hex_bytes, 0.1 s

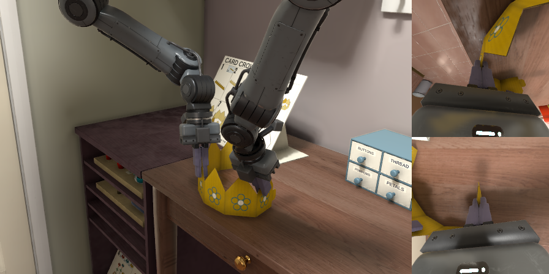R 141 450 882, 31 87 39, 78 0 -63, 4. L -5 450 963, 6 97 -26, 97 0 22, 5. Base. Camera 521, 1 35 94, 100 -1 0

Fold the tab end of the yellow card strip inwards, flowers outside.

88081A85A7A67FF89CFFF8148348087CB80073CFF2800800800
